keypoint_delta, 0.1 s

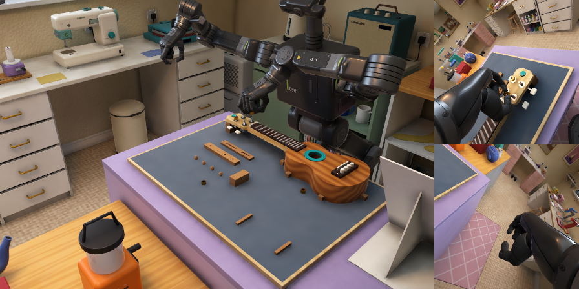R -176 508 1490, 0 100 0, -76 0 -65, 10, tips 18 29 107, 18 65 107, 6 44 74, -10 40 66, -22 39 59. L 112 587 1191, -5 100 -1, 98 5 17, 3, tips 18 -34 106, 18 -58 108, 7 -45 63, -10 -42 56, -22 -42 51. Base. Camera 686, 0 51 86, 100 1 0

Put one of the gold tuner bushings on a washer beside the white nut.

R500500500503500503496500497t500500499i500500500m500500500r500500500l500500499 L498504500499499501507500502t500495498i501506497m500500500r500500501l500500500 B500500500
